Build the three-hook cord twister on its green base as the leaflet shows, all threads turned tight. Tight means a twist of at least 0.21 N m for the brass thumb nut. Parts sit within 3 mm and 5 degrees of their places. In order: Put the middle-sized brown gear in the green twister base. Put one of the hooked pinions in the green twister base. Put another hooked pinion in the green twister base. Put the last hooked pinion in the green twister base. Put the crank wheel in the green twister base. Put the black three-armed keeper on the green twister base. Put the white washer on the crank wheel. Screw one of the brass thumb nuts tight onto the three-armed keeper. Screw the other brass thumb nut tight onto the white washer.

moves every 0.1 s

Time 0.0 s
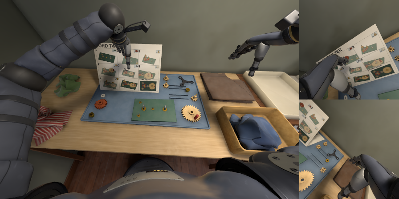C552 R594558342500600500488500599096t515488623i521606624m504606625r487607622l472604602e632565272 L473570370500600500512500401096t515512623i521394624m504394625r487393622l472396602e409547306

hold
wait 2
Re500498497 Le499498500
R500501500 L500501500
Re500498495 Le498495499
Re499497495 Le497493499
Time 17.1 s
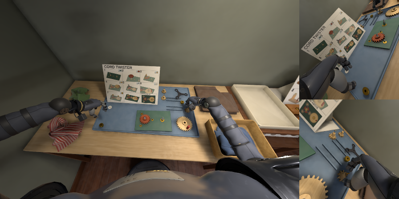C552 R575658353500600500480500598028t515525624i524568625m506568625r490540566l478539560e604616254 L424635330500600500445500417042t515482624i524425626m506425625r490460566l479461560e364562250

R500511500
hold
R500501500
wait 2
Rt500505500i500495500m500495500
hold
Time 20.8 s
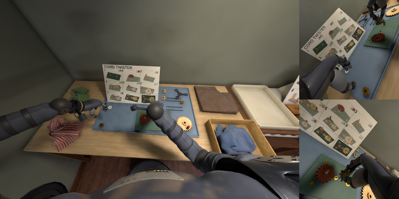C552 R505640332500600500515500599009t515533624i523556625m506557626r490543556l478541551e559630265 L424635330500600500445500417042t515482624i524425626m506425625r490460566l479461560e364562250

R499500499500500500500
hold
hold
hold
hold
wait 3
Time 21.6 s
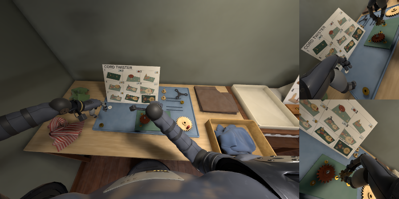C552 R505640332500600500515500599009t515533624i523556625m506557626r490543556l478541551e559630265 L424635330500600500445500417042t515482624i524425626m506425625r490460566l479461560e364562250

R500507501501499500500
R500514502502498500500
R501517501
R501518500
R500518500
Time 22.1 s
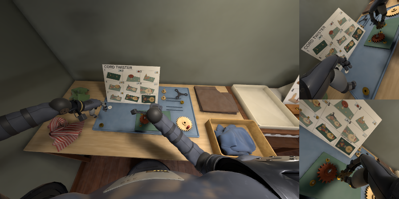C552 R505648333500600502513498599009t515533624i523556625m506557626r490543556l478541551e561630262 L424635330500600500445500417042t515482624i524425626m506425625r490460566l479461560e364562250

R500518500e510499501
R500513500e512497507
R500508501e509498507
R500505500
R500504500
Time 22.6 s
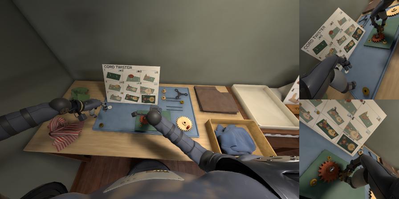C552 R505654333500600502513498599009t515533624i523556625m506557626r490543556l478541551e566630263 L424635330500600500445500417042t515482624i524425626m506425625r490460566l479461560e364562249

hold
hold
R500500500
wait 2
R500504500
R500508500
R501509499
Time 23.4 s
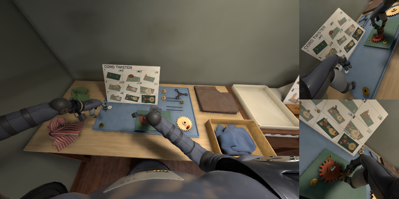C552 R505656333500600502513498599009t515533624i523556625m506557626r490543556l478541551e566630263 L424635330500600500445500417042t515482624i524425626m506425625r490460566l479461560e364562250

R501507499
R500504500
hold
hold
Rt500507498i500497499m500497499
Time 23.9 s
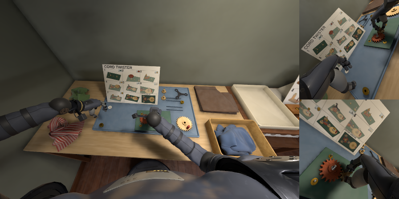C552 R505658333500600502513498599009t515533624i523556625m506557626r490543556l478541551e566630262 L424635330500600500445500417042t515482624i524425626m506425625r490460566l479461560e364562250

Rt500502500i500499500m500499500
Rt500499500i500501500m500501500
Rt500498500i499502500m500502500
Rt500497500i500503500m500504500
Rt500496500i500504500m500504500
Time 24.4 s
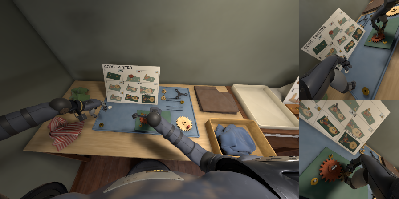C552 R505658333500600502513498599014t514531625i523559626m506561626r490543556l478541551e566630262 L424635330500600500445500417042t515482624i524425626m506425625r490460566l479461560e364562250

Rt500493500i500510500m500509500r500498504l500500503
Rt501495500l500499503
Ri500506500r500498507l501498506
Rr500499504l500499503
Rr500500504
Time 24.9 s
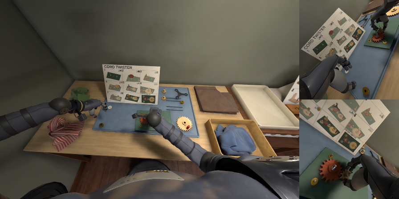C552 R505658333500600502513498599029t515525624i523568626m506569626r490541562l478540556e566630262 L424635330500600500445500417042t515482624i524425626m506425625r490460566l479461560e364562250

R500499500r500500502l500500502
R500497500r500500502
R500488500r500500502
R501479501l500500502
R504470507500499500500r500499501
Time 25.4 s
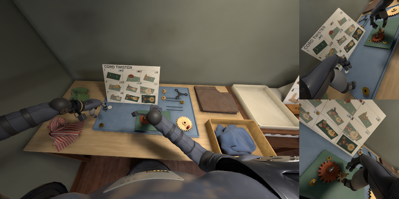C552 R505651333500600502513498599029t515525625i523568626m506569626r490541565l478540559e565630263 L424635330500600500445500417042t515482624i524425626m506425625r490460566l479461560e364562250

R510468515500497499500l501500501
R520480530499496500500e513490524
R530494545499494500500
R535501552500493500500
R535502552500494501500
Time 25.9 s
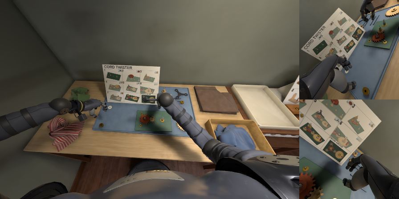C552 R519645354501600501503499600029t515525625i523568626m506569626r490540566l479540559e572624275 L424635330500600500445500417042t515482624i524425626m506425625r490460566l479461560e364562249

R532501553500494501500
R527500555500495500500
R519500554
R511503549
R505510531
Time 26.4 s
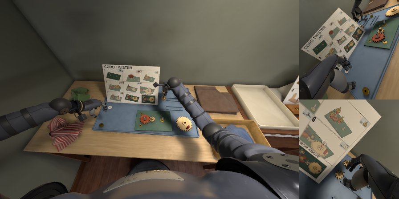C552 R530646382500600500498500600029t515525625i523568626m506569626r490540566l479540559e574615290 L424635330500600500445500417042t515482624i524425626m506425625r490460566l479461560e364562249

R502515513
R500512503
hold
hold
hold
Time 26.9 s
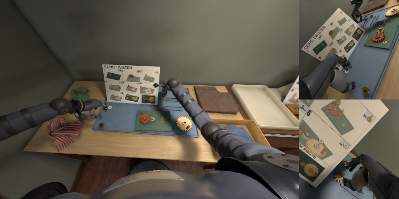C552 R530650384500600500498500600029t515525625i523568626m506569626r490540566l479540559e573615292 L424635330500600500445500417042t515482624i524425626m506425625r490460566l479461560e364562250

R499509501500499500500
R499518501
R500523500
R501523499
R501518499
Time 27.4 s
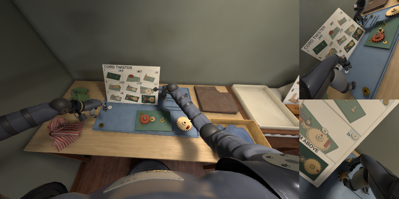C552 R530660384500600500497500600029t515525625i523568626m506569626r490540566l479540559e572617290 L424635330500600500445500417042t515482624i524425626m506425625r490460566l479461560e364562250

R500511500
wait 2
R500500500
hold
Rt500505500i500495500m500495500
Rt500506500m500494500
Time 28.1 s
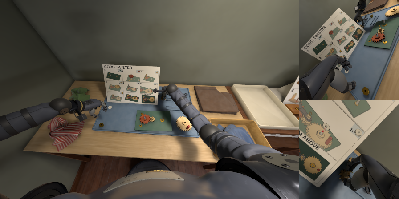C552 R530662384500600500497500600024t515527625i523566626m506566626r490540566l479540559e571617289 L424635330500600500445500417042t515482624i524425626m506425625r490460566l479461560e364562250

Ri500494500m500494500
Rt500505500i500494500m500494500
Rt500505500i500494500m501494500
Rt500505500i500494500m501494500
Rt500503500i500494500m500494500
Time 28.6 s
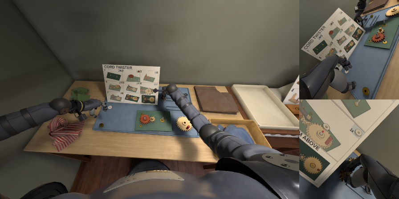C552 R530662384500600500497500600011t515533625i524558626m507558626r490540566l479540559e571617289 L424635330500600500445500417042t515482624i524425626m506425625r490460566l479461560e364562250

Rt500503499i500498499m500498499
Rt500508497i499497498m499497497r500501498l500500499
Rt501511496i499497498m500496497r500500497l500500497
R500499500r500500497
R500491500i499495498m500495498r500500497
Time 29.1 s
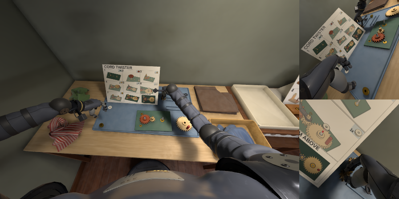C552 R530661384500600500497500600009t516534624i524558625m507558626r490540563l479540557e571617289 L424635330500600500445500417042t515482624i524425626m506425625r490460566l479461560e364562250

R500482500t500509498r500500497l501501498
R500473500r500500497l501501498e507495506
R500468499
R500467497i499495499r500500497l500500498
R499469492
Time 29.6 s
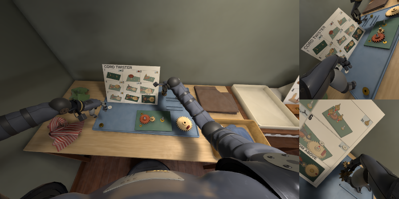C552 R530645383500600500497500600009t515534624i524558625m506557625r490540559l479541554e574615292 L424635330500600500445500417042t515482624i524425626m506425625r490460566l479461560e364562250

R497479477500499500500
R492490462500497500500r499501498l500501498
R481497454499489500500
R470500452499480500500
R463501453499475500500r500502499
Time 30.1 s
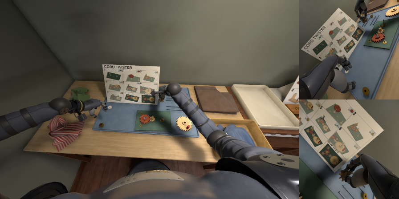C552 R520641361500600501476499597008t515534625i524557626m506557625r490541557l478541552e579619284 L424635330500600500445500417042t515482624i524425626m506425625r490460566l479461560e364562250

R460500455499473500500
R459500455500472500500
R460500454500471501500
R460500454499472501500
R460500456499472500500
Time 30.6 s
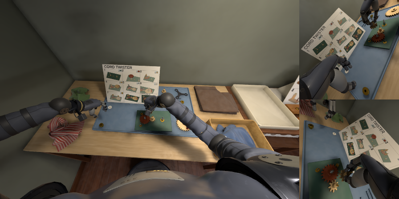C552 R498640336500600500430500572008t515534625i524557626m506557625r490542556l478542551e579620280 L424635330500600500445500417042t515482624i524425626m506425625r490460566l479461560e364562250

R463499460499474500500
R468499464499478501500
R477500474500484501500
R485500483500489501500
R493499492
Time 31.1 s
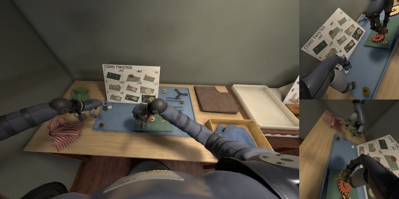C552 R485640322500600500411499546008t515534625i524557626m506557625r490542556l478542551e575621282 L424635330500600500445500417042t515482624i524425626m506425625r490460566l479461560e364562250

R498500498499499500500
hold
R500500500
hold
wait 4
R501507500500497501500
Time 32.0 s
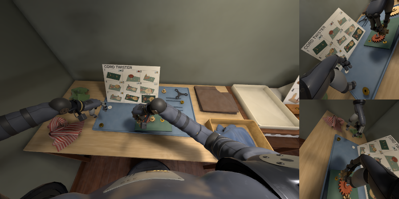C552 R484640321500600500411500546008t515534625i524557626m506557625r490542556l478542551e574621282 L424635330500600500445500417042t515482624i524425626m506425625r490460566l479461560e364562250

R501514501499496501500
R501517501499497501500
R500518500500498501500
R500519499
R500517500
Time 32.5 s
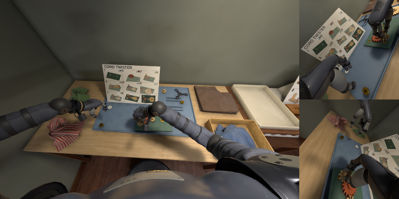C552 R484649322498600499409499541008t515534625i524557626m506557625r490542556l478542551e577622279 L424635330500600500445500417042t515482624i524425626m506425625r490460566l479461560e364562250

R501512500
R501508500
R500506500
R500504500
R500502500
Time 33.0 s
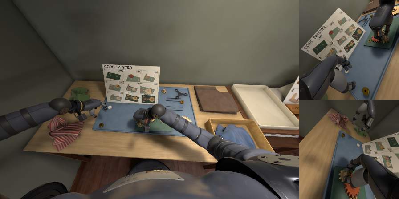C552 R485654322498600499409499541008t515534625i524557626m506557625r490542556l478542551e577622278 L424635330500600500445500417042t515482624i524425626m506425625r490460566l479461560e364562250

hold
hold
R500504500
R500508500
R500509500
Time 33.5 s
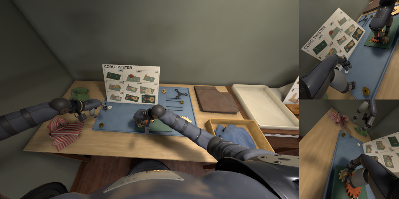C552 R485656322498600499409499541008t515534625i524557626m506557625r490542556l478542551e577622277 L424635330500600500445500417042t515482624i524425626m506425625r490460566l479461560e364562250

R500507500
hold
Rt501510497m500496499
hold
hold
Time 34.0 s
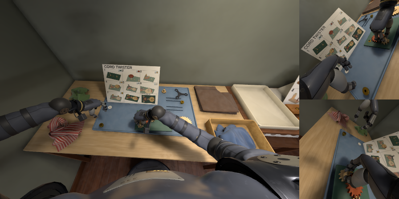C552 R485658322498600499409499541008t516534624i524558626m507558626r490542556l478542551e577623276 L424635330500600500445500417042t515482624i524425626m506425625r490460566l479461560e364562250

hold
Rt500505499i499497499m500498499
Rt499500500i500499500m500500499
Rt500498500i500502500m500502500
Rt500498500i500503500m500503500
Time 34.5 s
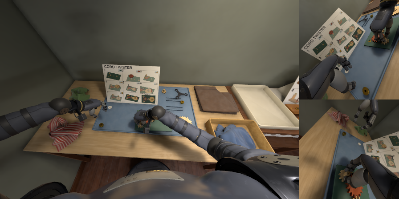C552 R485658322498600499409499541011t515533625i524558626m507559626r490542556l478542551e577623276 L424635330500600500445500417042t515482624i524425626m506425625r490460566l479461560e364562250

Rt500497500i500504500m500504500
Rt500493500i500508500m500508500r500499502l500499502
Ri500508500m500508500r500497503l500499504
Rr500498506l500499503
Rr500499504l501498503
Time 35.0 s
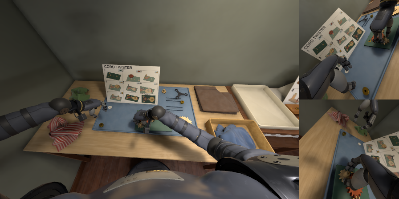C552 R485658322498600499409499541028t515526625i524568626m507568626r490540560l478540555e577623276 L424635330500600500445500417042t515482624i524425626m506425625r490460566l479461560e364562250

Rr500500503l501498503
Rr500500502
Rr500500502
Rm500500499r500500502l500500502
R500499499r500500502
R500493499r500500502
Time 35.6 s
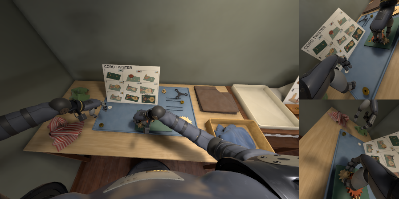C552 R485657321498600499409499541029t515525625i524569626m507569625r490540565l479538559e577623276 L424635330500600500445500417042t515482624i524425626m506425625r490460566l479461560e364562250

R500483500l500501501
R504473504500501500500
R509467510500504500500
R520472521500509500500
R533487534499514499500
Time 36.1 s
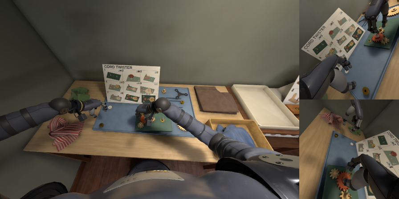C552 R491644328498600499413499550029t515525625i524569626m507569625r490540566l478539560e579620281 L424635330500600500445500417042t515482624i524425626m506425625r490460566l479461560e364562250

R541497543499518499500
R544501546500519499500
R544502546501519499500
R544502546501520499500
R543501546500520500500
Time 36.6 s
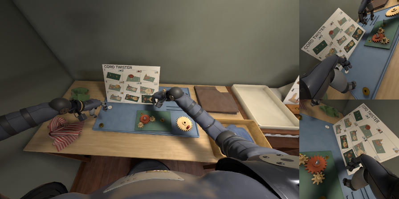C552 R515644354499600499438500578029t515525625i524569626m507569625r490540566l478539560e587616282 L424635330500600500445500417042t515482624i524425626m506425625r490460566l479461560e364562250

R544501546500519500500
R543501547501519499500
R541502548501519499500
R532500551501516499500
R517498557501512499500
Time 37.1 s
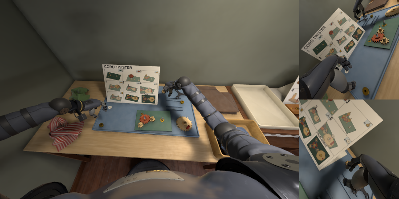C552 R536645381499600499467500594029t515525625i524569626m507569625r490540566l478539560e586612290 L424635330500600500445500417042t515482624i524425626m506425625r490460566l479461560e364562250

R501498558501508499500
R489500554
R487506541
R491513522
R496514507
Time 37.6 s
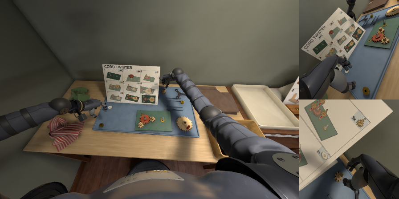C552 R533648403500600499472501596029t515525625i524569626m507569625r490540566l478539560e571603306 L424635330500600500445500417042t515482624i524425626m506425625r490460566l479461560e364562249

R498507501
hold
hold
hold
hold
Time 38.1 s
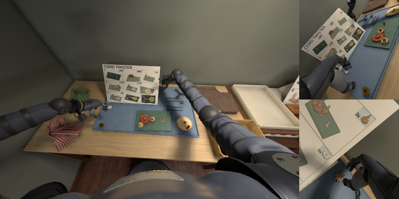C552 R533649403500600500471500596029t515525625i524569626m507569625r490540566l478539560e570603306 L424635330500600500445500417042t515482624i524425626m506425625r490460566l479461560e364562250

R500509500
R500518500
R500523500
R500523500
R499518500
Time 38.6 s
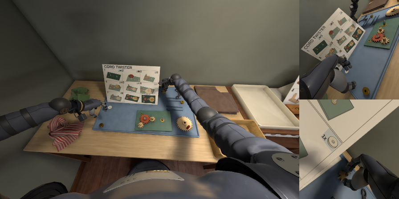C552 R533660403500600500471500596029t515525625i524569626m507569625r490540566l478539560e568604305 L424635330500600500445500417042t515482624i524425626m506425625r490460566l479461560e364562250

R500510500
R500504500
hold
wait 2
Rt500506499i500493499m500495500
hold
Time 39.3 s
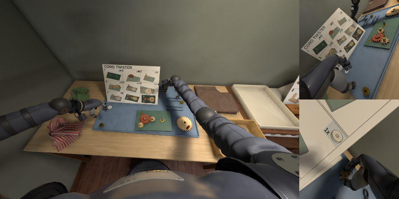C552 R533661403500600500471500596027t515526625i524567626m507568625r490540566l478539560e567604305 L424635330500600500445500417042t515482624i524425626m506425625r490460566l479461560e364562250

Rt500505500i500494500
Rt500503500i500495500m500495500
Rt500503500i500495500m500495500
Rt500504500i500494500m500495500
Rt500504500i500495500m500495500
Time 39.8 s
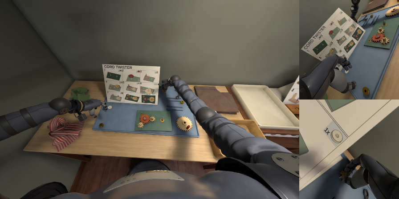C552 R533661403500600500471500596012t515532624i524558626m507560625r490540566l478539560e567604305 L424635330500600500445500417042t515482624i524425626m506425625r490460566l479461560e364562250

Rt500499500i500494500m500495500
Rt500503499i499498499m499499499
Rt501509497i499498498m499498498r500501498l501500498
Rt501511497r500500497e505496502
Ri499497499m500496499r500500497l501500497e511491505
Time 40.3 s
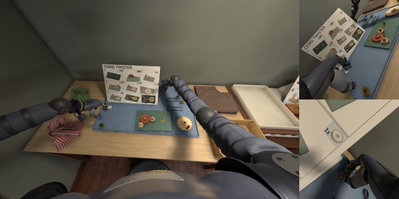C552 R532661403500600500471500596009t515534624i524556625m506559625r490540564l479539558e568604306 L424635330500600500445500417042t515482624i524425626m506425625r490460566l479461560e364562250

Ri499495499r500500497e514488507
Rt500507498m500495498r500500497l501500498e513487507
Rr500500497l500500498e512486507
Re511486508
Rr500500497l500500498e510485508
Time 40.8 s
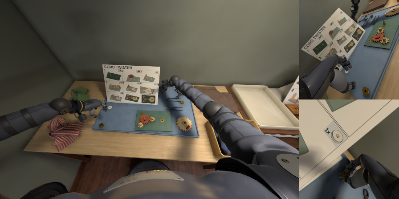C552 R533662403500600500471500596008t515534624i524555625m506558625r490540560l479539555e574597310 L424636330500600500445500417042t515482624i524425626m506425625r490460566l479461560e364562250

Re509485508
Ri499497499r500501498l500501498e507484508
Re505484508
Re504484508
Rr499501499l500501498e503483508
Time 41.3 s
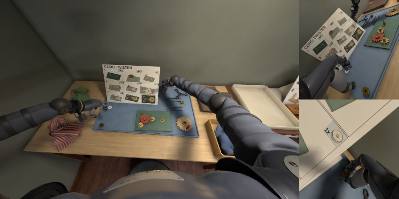C552 R533662403500600500471500596008t515534624i524555625m506558625r491541558l479540553e578588314 L424635330500600500445500417042t515482624i524425626m506425625r490460566l479461560e364562250

Re502483508
Re500483508
Rr500501499e499483508
Re498483508
Re496484508
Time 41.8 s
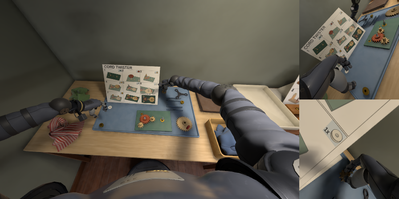C552 R533661403500600500471500596008t515534624i524555625m506558625r490542556l478541551e578578318 L424635330500600500445500417042t515482624i524425626m506425625r490460566l479461560e364562250

Re495484507
R500493500
R500483500e506485503
R500474500e510481502
R500468499e513479501
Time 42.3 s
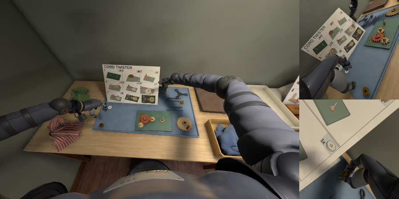C552 R533655403500600500471500596008t515534624i524555625m506558625r490542556l478541551e579570321 L424635330500600500445500417042t515482624i524425626m506425625r490460566l479461560e364562250

R500466496500503500500e515478500
R499467492500506500500e514475500
R498477482499513500500e512477499
R497489471499522500500
R496496464499528500500
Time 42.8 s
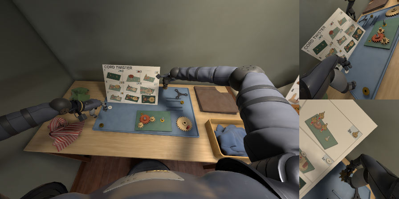C552 R532642395500600500492500600008t515534624i524555625m506558625r490542556l478541551e587559320 L424636330500600500445500417042t515482624i524425626m506425625r490460566l479461560e364562250

R494498456500535500500
R491500448500541500500e492504503
R484501444500541500500e480508507
R475501445499538499500t499508498r500501500l500501500e469513509
R464501451498529499500e459515510
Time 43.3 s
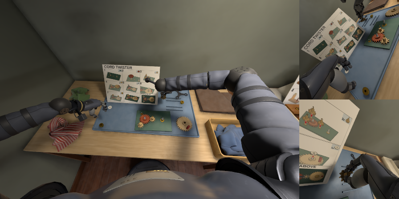C552 R525641368499600501559499581008t515534624i524555625m506558625r490542556l478541551e581562322 L424635330500600500445500417042t515482624i524425626m506425625r490460566l479461560e364562250

R454501458498519499500e453515509
R447501465499510499500e449513507
R443500472499504500500e447511504
R446500476
R452499480
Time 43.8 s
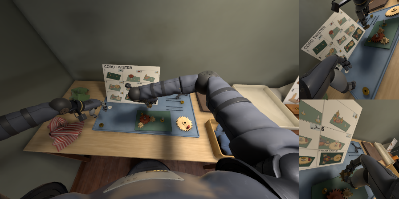C552 R497640350500600500573500568008t515534624i524555625m506559625r490543556l478542551e555568325 L424635330500600500445500417042t515482624i524425626m506425625r490460566l479461560e364562250

R465499485
R478499490
R489500495
hold
hold
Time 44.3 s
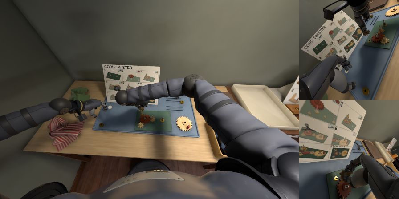C552 R486640345500600500573500568008t515534624i524555625m506559625r490543556l478542551e544571323 L424635330500600500445500417042t515482624i524425626m506425625r490460566l479461560e364562250

hold
hold
hold
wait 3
R498506500501497499500
R497513500502494499500
